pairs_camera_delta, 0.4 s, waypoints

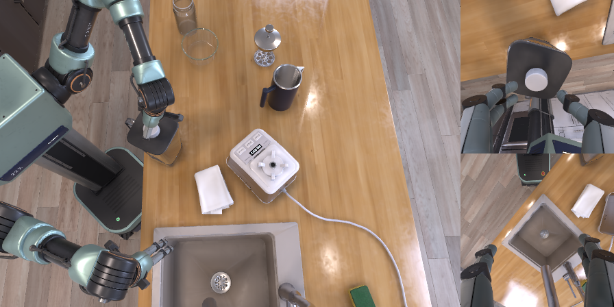R -211 286 795, 0 29 96, 68 -70 22, 126, tips 0 -75 146, 12 74 147, -12 74 147. L -246 -92 998, -29 22 93, -22 93 -29, 62, tips 0 40 145, 12 -39 147, -12 -39 147. Camera 1426, 0 -29 -96

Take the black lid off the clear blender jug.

R: position x=+0 y=+0 z=+0 | L: position x=-8 y=+7 z=+33 rotation rx=+0.0 ry=-0.1 rz=+0.0 grip=-9 thumb thumb_x=+0 thumb_y=-4 thumb_z=+0 index index_x=+0 index_y=+3 index_z=+0 middle middle_x=+0 middle_y=+3 middle_z=+0
